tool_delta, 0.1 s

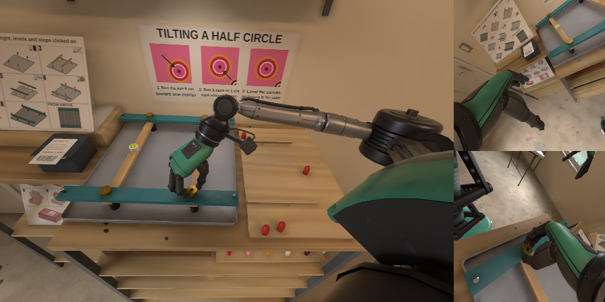R -69 394 287, -1 100 0, -82 0 -57, 20, tips 15 28 124, 24 64 125, 6 64 125, -10 43 56, -22 42 51. L -466 273 41, 1 100 0, 19 0 -98, 96, tips 15 12 123, 21 -106 124, 4 -106 125, -13 -107 122, -28 -104 102. Base. Head -33 38. Camera 491, 3 67 74, 100 -5 0

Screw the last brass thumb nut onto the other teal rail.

R501501501500500500485t501515496i499491497m500493497r500500500l500500500 L500500500 B500500500
